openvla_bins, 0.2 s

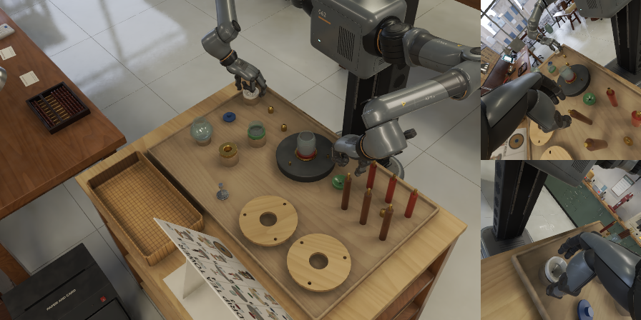R 37 -254 1691, 11 65 75, 91 24 -34, 71, tips 17 3 124, 28 90 125, 6 90 125, -13 41 66. L 290 15 1241, 9 65 75, 58 58 -57, 35, tips 17 -21 123, 26 -72 125, 6 -73 124, -13 -40 67. Base. Camera 1173, -9 -65 -75

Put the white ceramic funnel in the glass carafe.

128 130 131 128 128 128 189 128 128 128 128 128 128 128 128 128 128 128 128 128 128 128 128 128 128 94 128 128 128 128 128 128 128 128 128 128 128 128 128 128 128
